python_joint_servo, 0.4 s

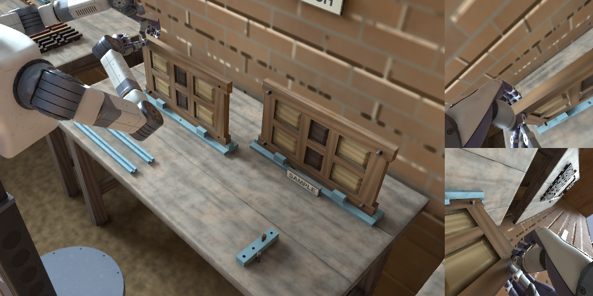R joints 45 4 -58 90 -4 -59 -59, 661 83 270, 96 -22 -16, 14 89 -43, 0, tips 16 40 124, 24 53 125, 6 56 126, -9 41 61, -21 40 55. L joints 73 19 -65 74 49 -74 36, 698 54 284, -3 0 -100, -97 23 3, 21, tips 15 -29 124, 21 -65 126, 4 -65 126, -12 -65 122, -27 -64 109. Torso joints 740. Base. Camera -447 -1008 1098, 63 40 -66, 55 -84 1
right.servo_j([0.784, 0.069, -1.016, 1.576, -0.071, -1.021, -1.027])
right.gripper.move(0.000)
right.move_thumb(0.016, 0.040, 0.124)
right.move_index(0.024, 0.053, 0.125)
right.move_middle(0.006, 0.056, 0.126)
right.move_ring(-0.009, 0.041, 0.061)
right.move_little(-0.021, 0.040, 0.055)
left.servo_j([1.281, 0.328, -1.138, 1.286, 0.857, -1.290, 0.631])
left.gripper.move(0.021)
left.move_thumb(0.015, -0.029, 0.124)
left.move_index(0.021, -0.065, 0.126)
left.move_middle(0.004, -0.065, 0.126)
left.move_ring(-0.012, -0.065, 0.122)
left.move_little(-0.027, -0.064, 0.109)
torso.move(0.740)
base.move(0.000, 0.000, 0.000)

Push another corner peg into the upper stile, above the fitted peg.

right.servo_j([0.802, 0.072, -1.006, 1.537, -0.057, -0.994, -1.035])
right.move_thumb(0.015, 0.046, 0.122)
right.move_index(0.023, 0.050, 0.124)
right.move_middle(0.006, 0.050, 0.123)
right.move_ring(-0.010, 0.041, 0.062)
right.move_little(-0.021, 0.040, 0.056)
left.servo_j([1.277, 0.329, -1.140, 1.289, 0.859, -1.300, 0.640])
left.gripper.move(0.005)
left.move_thumb(0.018, -0.060, 0.112)
left.move_index(0.020, -0.047, 0.120)
left.move_middle(0.005, -0.052, 0.121)
left.move_ring(-0.012, -0.059, 0.120)
left.move_little(-0.027, -0.060, 0.108)
